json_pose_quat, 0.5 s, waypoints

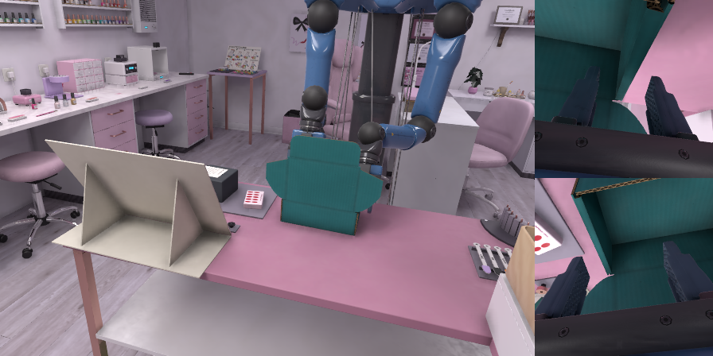R 497 -170 132, 33 -1 -94, 3 100 0, 80. L 551 4 73, 61 -2 -79, 4 100 0, 50. Base. Camera 1532 1 546, -89 -24 -39, -28 96 4
{"right": {"position": [0.497, -0.170, 0.132], "rotation": [0.170, 0.016, 0.985, -0.003], "gripper": 0.080}, "left": {"position": [0.551, 0.004, 0.073], "rotation": [0.325, 0.020, 0.946, -0.006], "gripper": 0.050}, "base": [0.000, 0.000, 0.000]}

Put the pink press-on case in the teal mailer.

{"right": {"position": [0.497, -0.169, 0.132]}, "left": {"position": [0.515, 0.082, 0.129], "rotation": [0.264, 0.198, 0.942, -0.053]}}
